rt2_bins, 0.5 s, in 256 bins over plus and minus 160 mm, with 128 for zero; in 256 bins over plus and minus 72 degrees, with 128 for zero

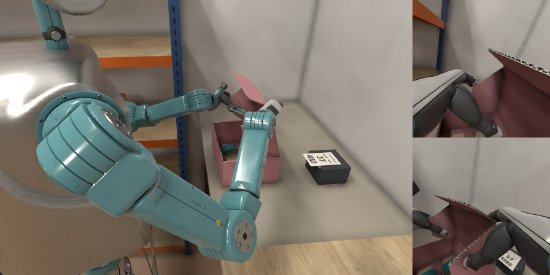R 573 29 259, 26 67 -70, 90 9 42, 81, tips 15 -1 124, 21 95 125, 4 94 125. L 606 216 227, 84 -21 -50, -27 -96 -6, 96, tips 15 12 123, 20 -95 126, 4 -107 125. Base. Camera 39 -568 664, 41 75 -52, 88 -48 0

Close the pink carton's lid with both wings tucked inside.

0 95 138 101 117 96 130 46 128 128 128 128 128 128 128 128 128 104 140 93 124 114 125 0 128 128 128 128 128 128 128 128 128 128 128 128
